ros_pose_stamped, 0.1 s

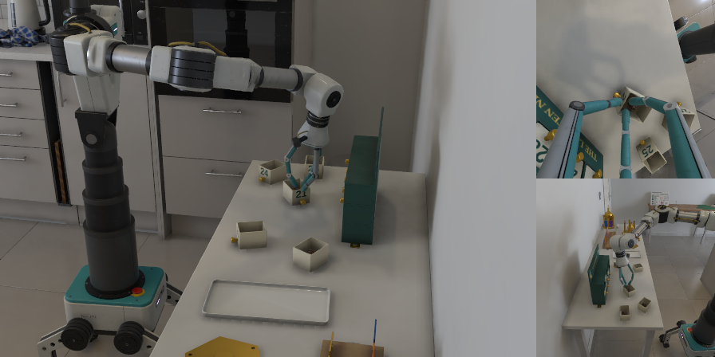R 622 -144 62, -19 15 -97, -43 88 22, 16, tips 0 -14 200, 12 7 200, -12 7 200. Base. Camera 695 -1852 879, -9 90 -42, 100 10 0
pose: {position: {x: 0.6217, y: -0.1442, z: 0.0617}, orientation: {x: 0.229, y: -0.966, z: -0.095, w: 0.074}}
gripper: {position: 0.0156}
thumb: {thumb_x: 0.0000, thumb_y: -0.0144, thumb_z: 0.1998}
index: {index_x: 0.0124, index_y: 0.0069, index_z: 0.1999}
middle: {middle_x: -0.0120, middle_y: 0.0071, middle_z: 0.1998}
base: {forward: 0.0000, left: 0.0000, turn_left: 0.000}

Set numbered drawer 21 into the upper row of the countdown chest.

pose: {position: {x: 0.6177, y: -0.1446, z: 0.0464}, orientation: {x: 0.229, y: -0.966, z: -0.095, w: 0.075}}
gripper: {position: 0.0162}
index: {index_x: 0.0125, index_y: 0.0069, index_z: 0.1999}
middle: {middle_x: -0.0121, middle_y: 0.0070, middle_z: 0.1998}
